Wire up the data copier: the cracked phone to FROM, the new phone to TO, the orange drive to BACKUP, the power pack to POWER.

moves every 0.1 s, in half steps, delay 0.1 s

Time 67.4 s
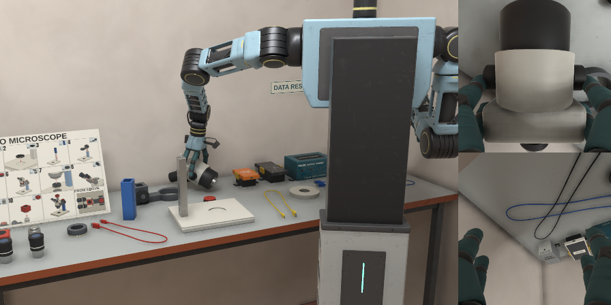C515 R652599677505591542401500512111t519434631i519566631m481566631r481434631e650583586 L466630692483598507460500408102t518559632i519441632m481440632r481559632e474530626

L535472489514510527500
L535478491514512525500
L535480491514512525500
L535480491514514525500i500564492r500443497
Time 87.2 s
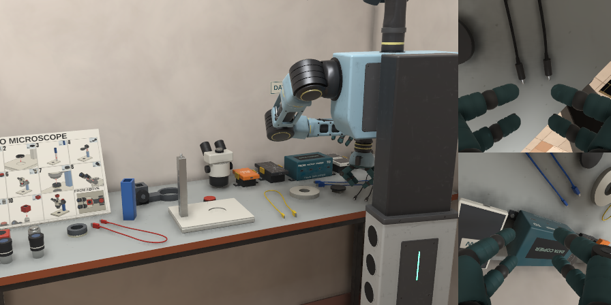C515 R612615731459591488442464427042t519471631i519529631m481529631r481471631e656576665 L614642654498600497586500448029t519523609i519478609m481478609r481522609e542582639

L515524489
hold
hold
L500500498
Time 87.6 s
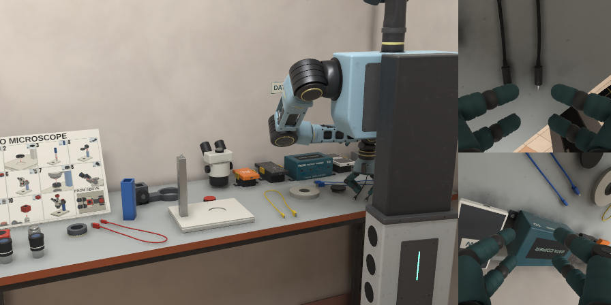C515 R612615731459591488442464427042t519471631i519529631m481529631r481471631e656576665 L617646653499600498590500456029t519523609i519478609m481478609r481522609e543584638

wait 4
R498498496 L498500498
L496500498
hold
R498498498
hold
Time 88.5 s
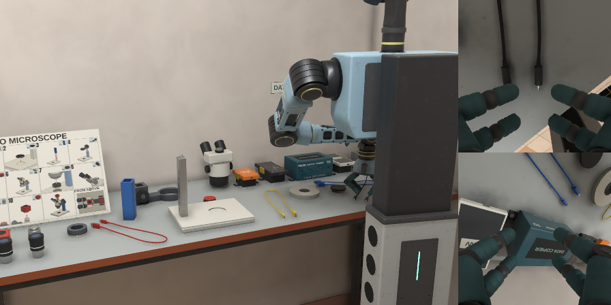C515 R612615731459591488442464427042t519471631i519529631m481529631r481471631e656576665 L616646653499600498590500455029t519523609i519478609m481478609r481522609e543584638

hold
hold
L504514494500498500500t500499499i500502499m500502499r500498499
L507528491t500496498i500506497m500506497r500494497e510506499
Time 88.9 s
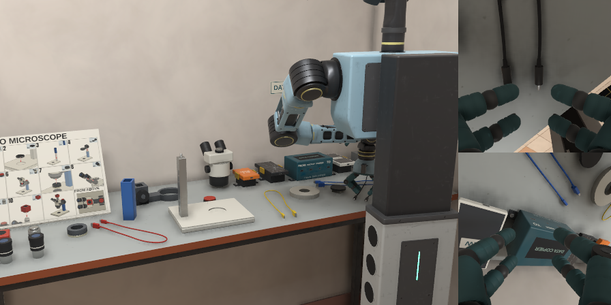C515 R611615731459591488442464427042t519471631i519529631m481529631r481471631e656575665 L617647652499600498590500456029t519523609i519478609m481478609r481522609e543584638

L507542489t500498499i500503499m500503499r500497499
L505542492t500496498i500506497m500506497r500494497
L502532496t500500501i500498501m500498501r500502501
Lr500503502
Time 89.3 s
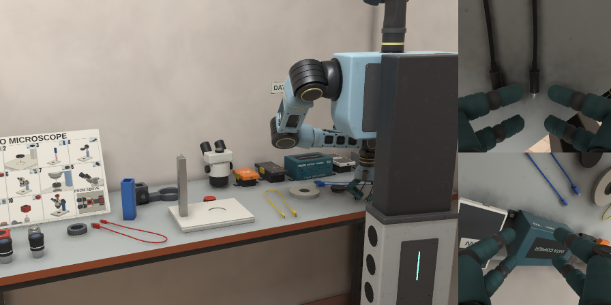C515 R611615731459591488442464427042t519471631i519529631m481529631r481471631e656576665 L618654651499600498590500456021t519519608i519482607m481482607r481518607e545586637

hold
Lt500501501i500498501
Lm500499501
hold
L500500498
L500502498
L500506498
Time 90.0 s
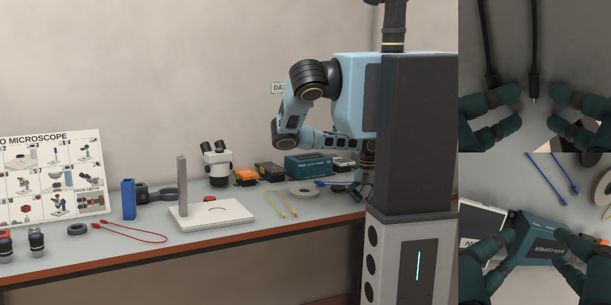C515 R611615731459591488442464427042t519471631i519529631m481529631r481471631e656576665 L618654651499600498590500456025t519520609i519479609m481479609r481521609e545586637

L500508498
L500508498
L498508498
L498498498
Li500500501
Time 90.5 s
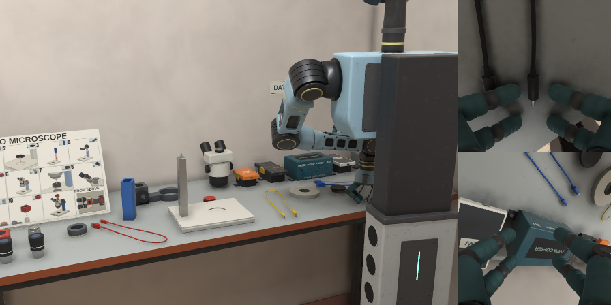C515 R611615731459591488442464427042t519471631i519529631m481529631r481471631e656576665 L618655651500600498590500456025t519520609i519479608m481479609r481521609e545586636

Lt500501501
hold
L500500498
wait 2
L500500500
hold
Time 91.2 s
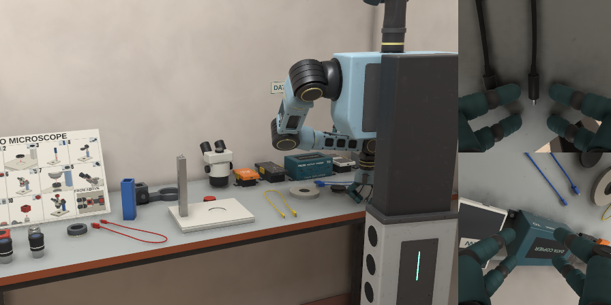C515 R611615731459591488442464427042t519471631i519529631m481529631r481471631e656576665 L618655651499600498590500456025t519521609i519479609m481479609r481521609e545586636

hold
Lt500495500i500505500m500505500r500495500
hold
L500502500t500495500i500505500m500505500r500495500
Lt500495500i500505500m500505500r500495500
L498504498t500495500i500505500m500505500r500495500
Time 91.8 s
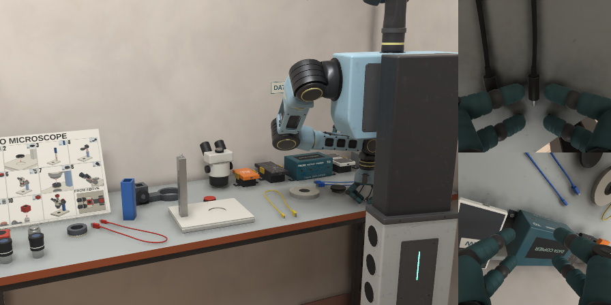C515 R611615731459591488442464427042t519471631i519529631m481529631r481471631e656576665 L618655652499600498590500456013t519514609i519485609m481485609r481515609e545586636

L498504498t500495500i500505500m500505500r500495500
Lt500495500i500505500m500505500r500495500
Lt500501500i500499500m500505500r500495500
Lm500505500r500495500
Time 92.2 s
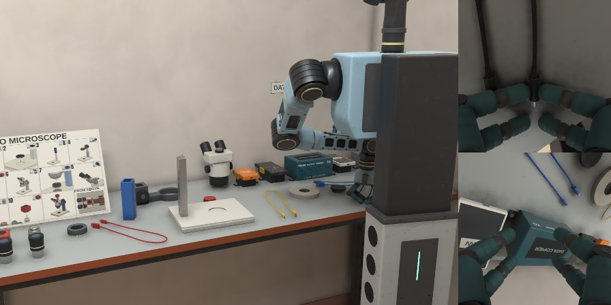C515 R611615731459591488442464427042t519471631i519529631m481529631r481471631e656576665 L618655652499600498590500456006t519510609i519488609m481490609r481510609e545586636

Li500499500m500505500r500495500
Lt500499500i500501500m500500499r500500499
Lt500497499i500504498m500501498r500499498
Lt500496499i500505498m500503497r500497497
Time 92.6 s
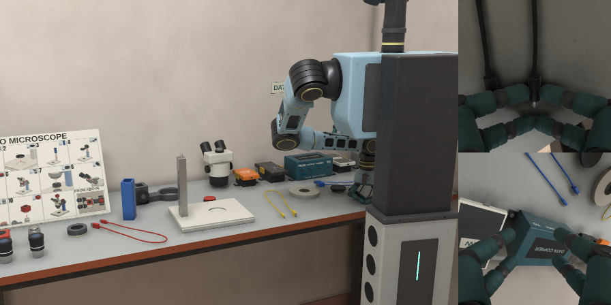C515 R611615731459591488442464427042t519471631i519529631m481529631r481471631e656576665 L618655652499600498590500456008t519511608i519488608m481493609r481507609e545586636

Lt500497499
Li500503499m500502499r500498499
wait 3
L498492498
L498484498
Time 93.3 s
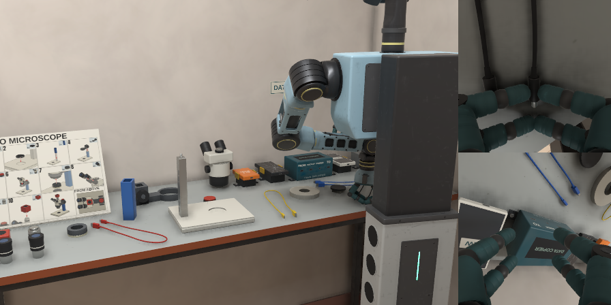C515 R611615731459591488442464427042t519471631i519529631m481529631r481471631e656576665 L618655652499600498590500456006t519510608i519488608m481493608r481506608e545586636

L498470500
L500458502502504502500
R499498492498500502500 L498436502504516506500
R499500486496500504500 L498418504507530513500
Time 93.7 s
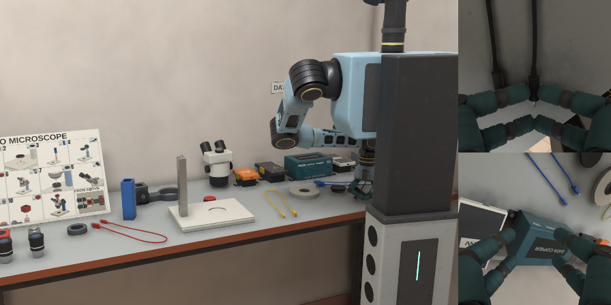C515 R611615731459591488442464427042t519471631i519529631m481529631r481471631e656576665 L617649652498600499589501454006t519510608i519488609m481493608r481506608e544585638

R498502478494498505500 L498404506509540517500e513454541
R498502472493498507500 L498400506511544517500e517448543
R498502470491498507500 L495400508513546517500
R499502468491498509500 L493400509513546517500
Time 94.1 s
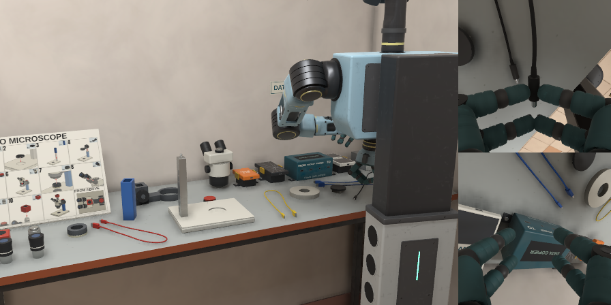C515 R611615727456588483444458428042t519471631i519529631m481529631r481471631e656578663 L617631654490599508573513433006t519510608i519488609m481493608r481506608e546577644

R496504470491498509500 L488402519515546517500e509436539
R496504470491498509500 L484406529515546515500e500416544
R496504470489498507500 L476418544515546515500e489412539
R496502470489498507500 L467430558515546513500t500498499i500504497
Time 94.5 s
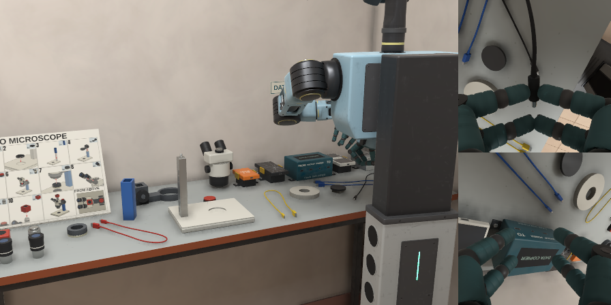C515 R611616722452585479447452430042t519471631i519529631m481529631r481471631e656581661 L614616659485597520552525418006t519510608i519488609m481493608r481506608e546565651

R497502468489498507500 L460446569517546511500
R497502468489498509500 L456460577517546509500
R497502468489498509500 L453476582519546510500
R497504468489498509500 L451488586519546508500
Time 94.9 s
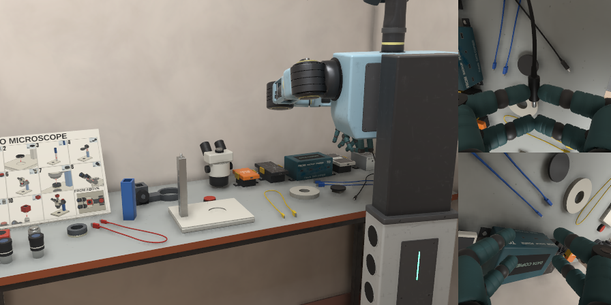C515 R610616717448581473450445433042t519471631i519529631m481529631r481471631e656584659 L607610672487594532527535410006t519510608i519488608m481493608r481506608e539556653

R496504470491498507500 L451494588522546506500
R496504470491498507500 L451498588522546506500
R494506469489498507500 L451498586522546504500
R492506469489498509500 L451500586522546502500
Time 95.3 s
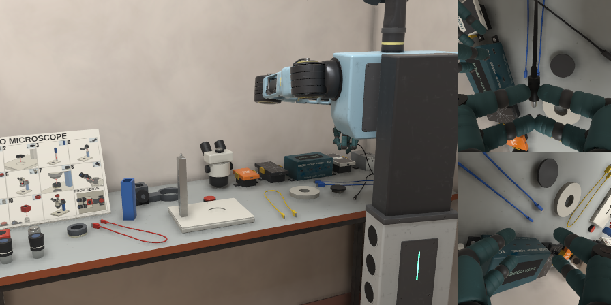C515 R609617713445578469453441435042t519471631i519529631m481529631r481471631e656586656 L600610686493590544506544411006t519510608i519488608m481493608r481506608e529551650

R490510471489498509500e507510493 L449500586522546500500
R490512473489498509500e510508495 L449502586522546500500
R488514475489498507500e512506499 L449512584522546498500
R488516479489498507500e508504499 L451526580520546496500
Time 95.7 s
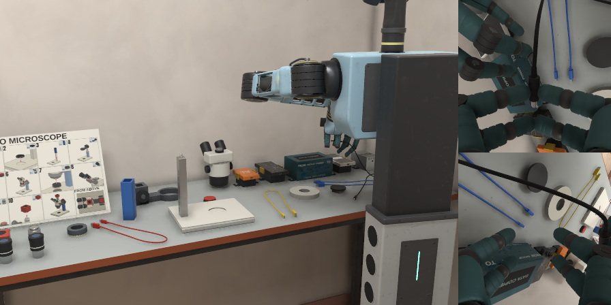C515 R607619709442573464456435438042t519471631i519529631m481529631r481471631e657588654 L592610700506584554483555418006t519510608i519488608m481493608r481506608e518549645

R486518481491498507500e506500500 L460548569521546494500
R483520483491498507500e504500502 L467570556521546492500
R481520482 L477586538521546492500
R479522484 L482596523519544491500
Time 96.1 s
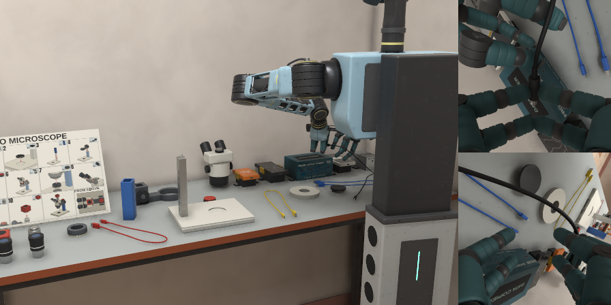C515 R605622706440569460459430441042t519471631i519529631m481529631r481471631e658589654 L587620711524577560466564431004t519510608i519489607m481493608r481506608e512553640

R483518487 L487584511517538491500t500498499i500503499m500503498r500497498
R487516489 L492566505513530493500t500498499i500502500r500496498
R493508491 L496540502506518495500t500497502i500502503m500502501r500498501
Lt500497502i500502503
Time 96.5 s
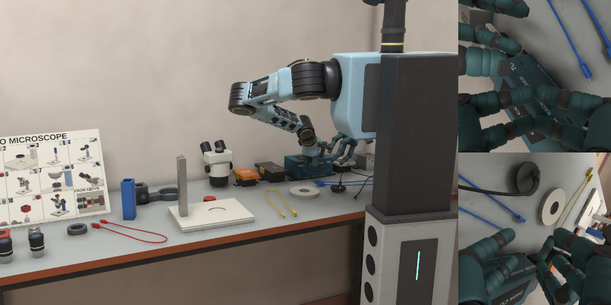C515 R602625704439568459460430441042t519471631i519529631m481529631r481471631e657590653 L585631713538571560457570444000t519507608i519493607m481493608r481506608e511558637

Lt500497501i500503502
Lt500499499i500501499m500502498r500497498
Lt500498498i500503498m500505497r500495497
R502498500 L502494498500498500500t500499498i500502498m500503498r500496498
R505494508504500496500 L502476494496490502500t500504500i500497500m500497499r500503499
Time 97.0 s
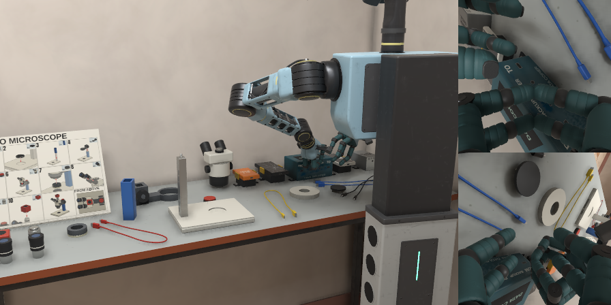C515 R602625704439568459460430441042t519471631i519529631m481529631r481471631e657590653 L585632713539571559457571444000t519506609i519493609m481494609r481506610e511559637

R509490519508502495500 L505456490492480505500t500512501i500489501m500489500r500512500
R514484529513502491500 L509432489487468507500t500515500i500485500m500485499r500516499
R515480537515502489500 L513418483485460509500t500512500m500487500
R517478541515502487500 L518410473483456509500r500508500
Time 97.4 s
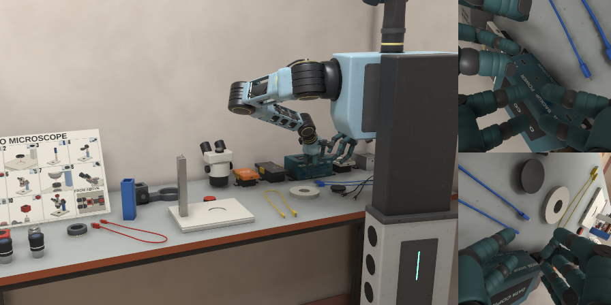C515 R603624708442572463457434439042t519471631i519529631m481529631r481471631e658588655 L586625712530574560462567436020t519518609i519483609m481483609r481517609e511555639

R517478543515504487500 L523414462481456509500e527462532
R517478543517504487500 L532430446481454507500
R519478544517504487500 L539446435479454506500
R519478544517502487500 L544468423480454504500
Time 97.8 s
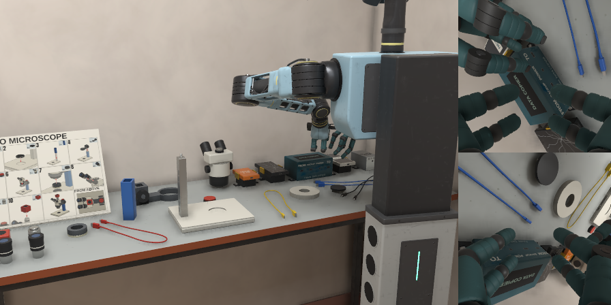C515 R606620716447580472451444433042t519471631i519529631m481529631r481471631e658584659 L590612705510582557479557421028t519522609i519478609m481478609r481522609e516551643

R517478543517502487500 L547482418480454502500
R517480543517504487500 L547494414480454502500e564510533
R517478543517504485500 L547498414480454500500e570512532
R517478541515504485500 L547498414478454500500
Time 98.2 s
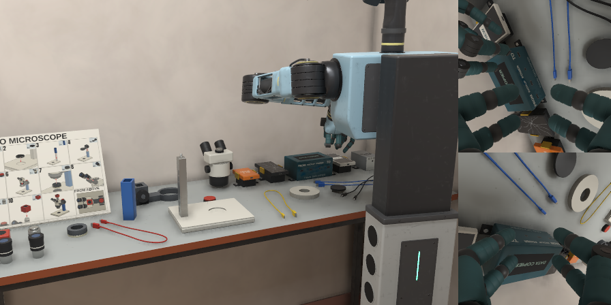C515 R609618723452585479447452430042t519471631i519529631m481529631r481471631e659580663 L596610693498587549498549413028t519522609i519478609m481477609r481522609e525552649

R517480539515504487500 L549498414478454498500
R513482533513502489500 L547498414478454496500
R510488525511502493500 L547500414480454494500
L545500415481454492500
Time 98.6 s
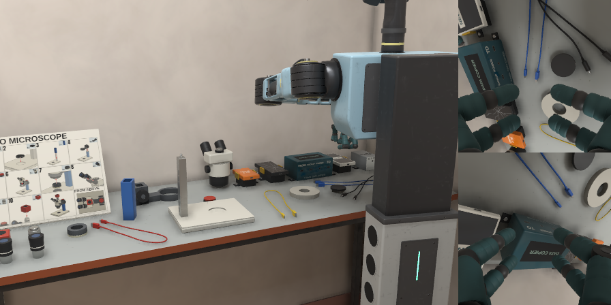C515 R611615730458590486442462428042t519471631i519529631m481529631r481471631e659576666 L603609679488592536521538410028t519522609i519478609m481477609r481522609e536556652

L545504415481454492500e554522506
L543512417481456490500e548520504
R500498498500500498500 L541524421483456491500
L536542429483456489500
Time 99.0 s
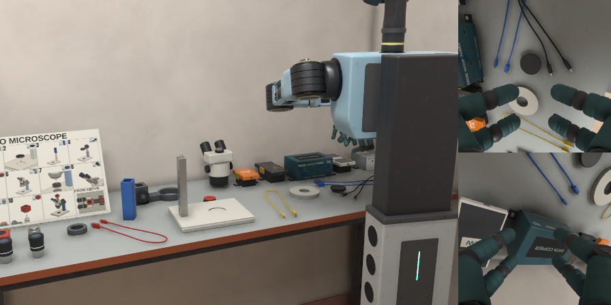C515 R612614731459590488442464427042t519471631i519529631m481529631r481471631e659575666 L611611664485597521548526416028t519522609i519478609m481477609r481522609e544560652

L531558438483454489500
R498498496 L524572452485454487500
L517582463487454485500
L510588475487456483500
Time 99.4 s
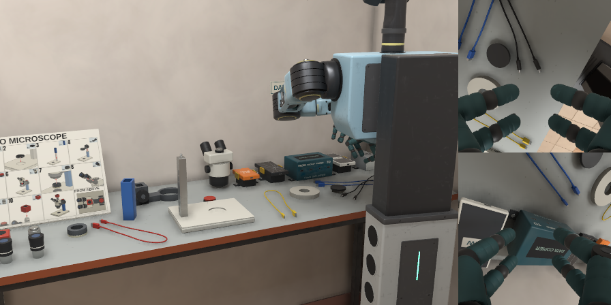C515 R612614731460591488442464427042t519471631i519529631m481529631r481471631e659575666 L616620656486599510567517428028t519522609i519478609m481477609r481522609e547570649

L505590482489456483500
L503592486489456481500
L503590488491458483500e481544466
L503580490495470488500
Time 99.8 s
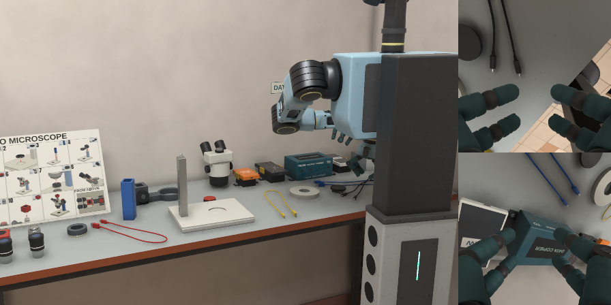C515 R612614731460591488442464427042t519471631i519529631m481529631r481471631e659575666 L617635653494600501585505447029t519522609i519478609m481477609r481522609e544579643

L503564492497482492500
L500538496
hold
hold
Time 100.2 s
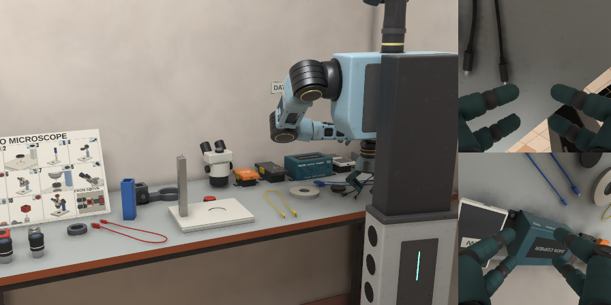C515 R612614731460591488442464427042t519471631i519529631m481529631r481471631e659575666 L618645652499600498590500456029t519522609i519478609m481477609r481522609e544582640

hold
L475478508
L454466518
L444482524502500500500
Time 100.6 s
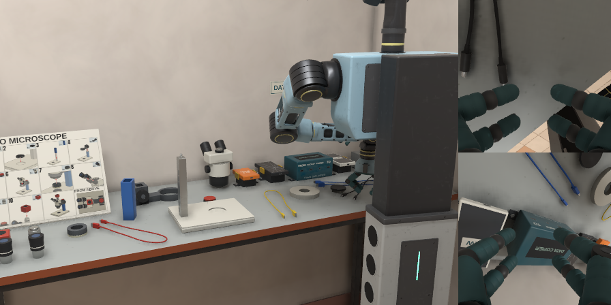C515 R612614731460591488442464427042t519471631i519529631m481529631r481471631e659575666 L615643653499600498590500456029t519522609i519478609m481477609r481522609e541581641

L452514520
L469526512
L486520505
hold
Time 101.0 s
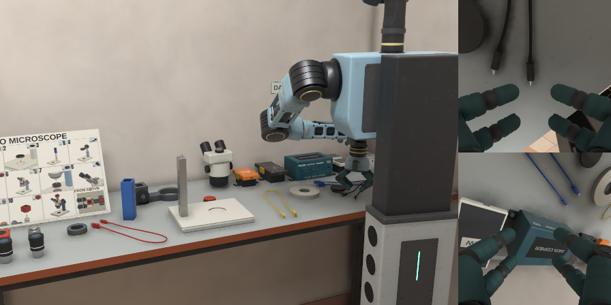C515 R612614731460591488442464427042t519471631i519529631m481529631r481471631e659575666 L609645656499600499590500456029t519522609i519478609m481477609r481522609e536580639

hold
hold
L498508498t500496500i500504500m500505500r500496500
L498518498t500498499i500502499m500503499r500497499
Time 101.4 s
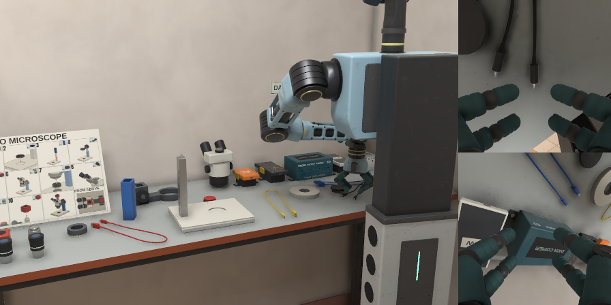C515 R612614731460591488442464427042t519471631i519529631m481529631r481471631e659575666 L609646656499600499590500456025t519521609i519479609m481479609r481521609e536580639

L498528498t500496500i500504500m500504500r500496500
L500532498t500498499i500502499m500502499r500498499
L500532498t500498500i500502501m500501500r500498500
L500532498t500499499i500502499m500503499r500497499e506504498
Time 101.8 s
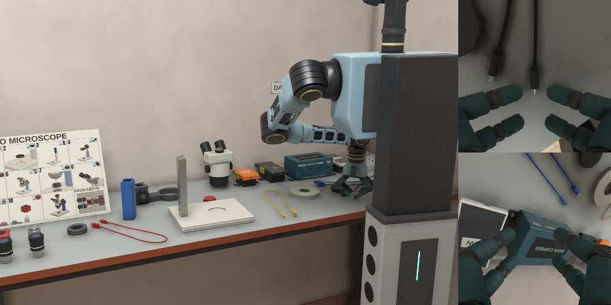C515 R612614731460591488442464427042t519471631i519529631m481529631r481471631e659575666 L609651656499600499590500456020t519518609i519482608m481482609r481518609e536582638

L500526498t500500501i500500501m500500501r500500501
L500518498
L500510498
hold
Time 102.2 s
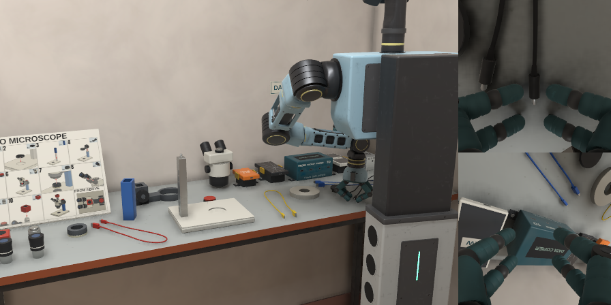C515 R612614731460591488442464427042t519471631i519529631m481529631r481471631e659575666 L609654656499600499590500456020t519518610i519482609m481482609r481518609e537582638

hold
hold
R500498498
Lt500500499
L500502498
hold
L500502498
hold
Lr500500499
Lm500500499
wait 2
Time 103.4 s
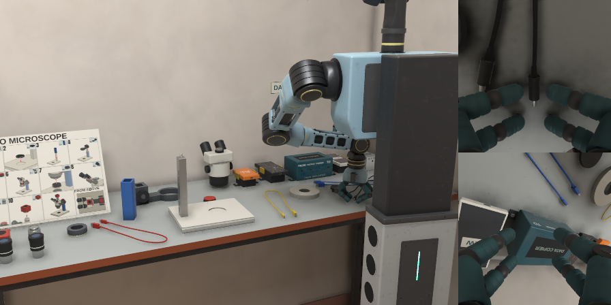C515 R612614731460591488442464427042t519471631i519529631m481529631r481471631e659575666 L609655656499600499590500456020t519518608i519482609m481482609r481518609e537583638

Lt500496500i500505500m500505500r500496500
Lt500496501
L500502498t500496501r500496501
Lt500496501i500504501m500505501r500496501
Lt500495500i500504500m500505500r500495500
Lt500495500i500505500m500505500r500495500
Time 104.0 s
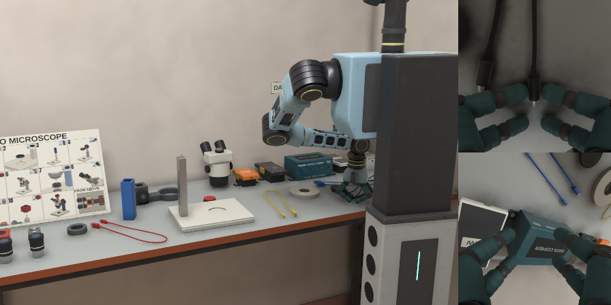C515 R612614731460591488442464427042t519471631i519529631m481529631r481471631e659575666 L609655656499600499590500456008t519512609i519488609m481489609r481512609e537583638

Lt500501500i500499500m500505500r500495500
Li500499500m500505500r500495500
Lm500504500r500495500
Lt500498500i500502500m500501499r500499499
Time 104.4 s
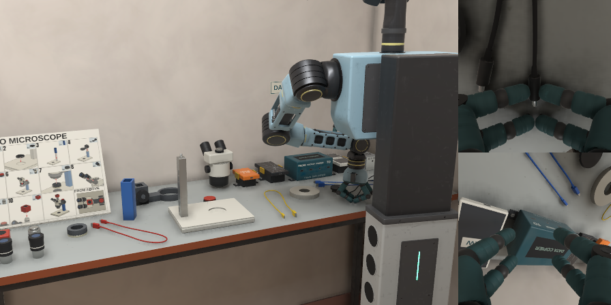C515 R612614731460591488442464427042t519471631i519529631m481529631r481471631e659575666 L609655656499600499590500456008t519512609i519488609m481493609r481507609e537583638

Lt500496499i500505498m500502497r500498497
Lt500496498i500505497m500503496r500497496
Lt500497499i500504498m500503498r500497498
Lr500498499
Lm500502499
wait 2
L498492498
L498484500
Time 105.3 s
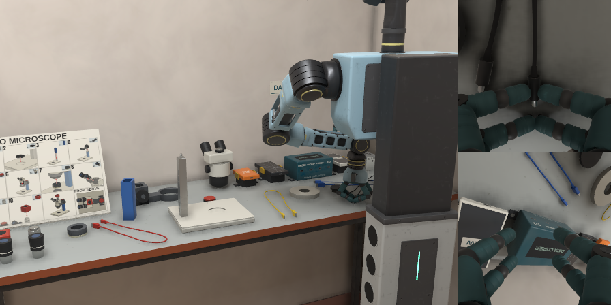C515 R612614731460591488442464427042t519471631i519529631m481529631r481471631e659575666 L609655656499600499590500456005t519510608i519489608m481494608r481507608e537583638

L498470500
R500498496 L498458502502504502500
R501500492498500502500 L498438502504516506500
R499500486496500504500 L500422504507530513500
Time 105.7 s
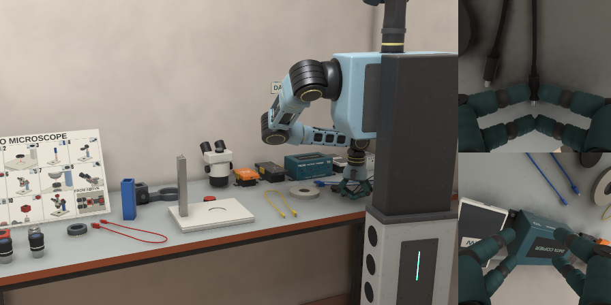C515 R612614731460591488442464427042t519471631i519529631m481529631r481471631e659575666 L608649656498600500589501454006t519510609i519489609m481494608r481507608e536581639

R498502478494498505500 L500410504509540517500e513454539
R498502472493498507500 L500406506511544519500e515448541
R498502470491498509500 L498404506511546517500e515444539
R499502468491498509500 L495404508513546517500
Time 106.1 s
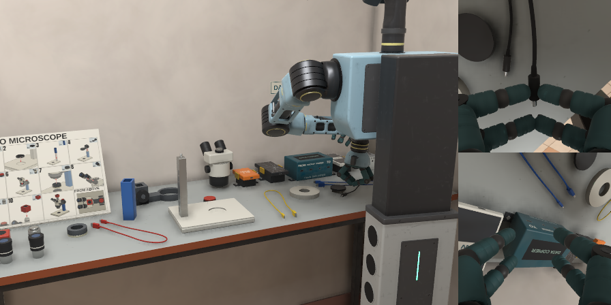C515 R611615728456589484444459428042t519471631i519529631m481529631r481471631e660578664 L608634657490599507575512435006t519510609i519489609m481494608r481507608e538573645

R498502470491498509500 L493406513513546515500
R497504468489498509500 L490410523515546515500
R497504468489498509500 L485416537515546515500
R497504468489498507500 L480426549515544513500
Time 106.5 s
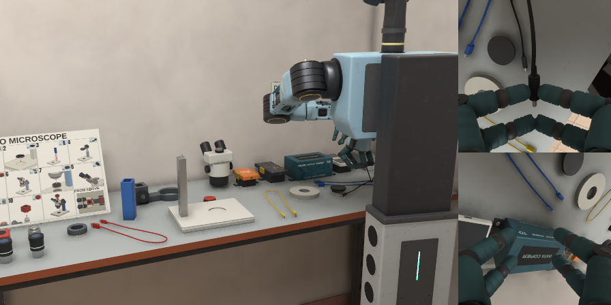C515 R611615723452585479447453430042t519471631i519529631m481529631r481471631e660581662 L606619661485597518554523419006t519510609i519489609m481494608r481507608e538564650

R496502470491498507500 L473438562517544511500
R496504470491498509500 L468454572517544509500
R496502470491498509500 L466468577519546510500e458452501
R497504468489498509500 L463480583519546510500e456456496
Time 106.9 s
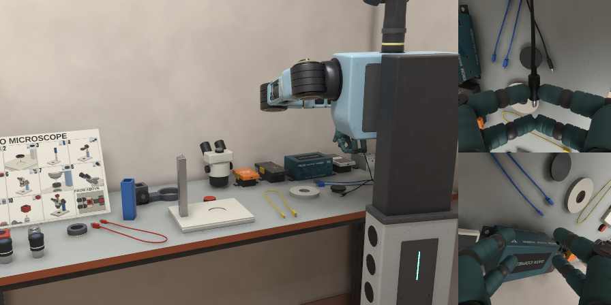C515 R610616718448582474450447432042t519471631i519529631m481529631r481471631e661584660 L602610673486594531531534411006t519510609i519489609m481494608r481507608e534556651

R497502468489498507500 L463490585521546508500e451464490
R496504470489498507500 L463494587522546506500e449470486
R496506470489498507500 L463498585522546502500e443476479
R494508471489496509500 L461498585522546502500
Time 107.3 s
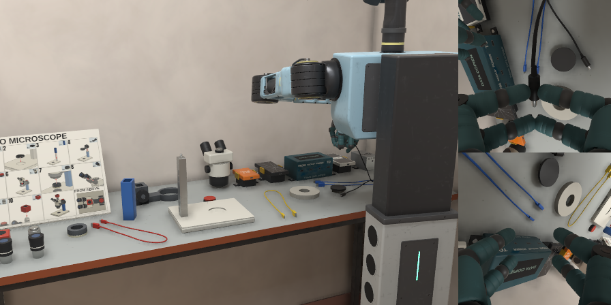C515 R610616714445578470452441435042t519471631i519529631m481529631r481471631e660586657 L597609685491590542509543410006t519510609i519489609m481494608r481507608e526550649

R492510471489498509500e507508493 L461500585522546500500
R490512473489498509500e508506497 L461504585522546500500
R488514475489498507500e510506497 L463516583520546498500
R486516479489498507500e506502500 L464532577520546496500
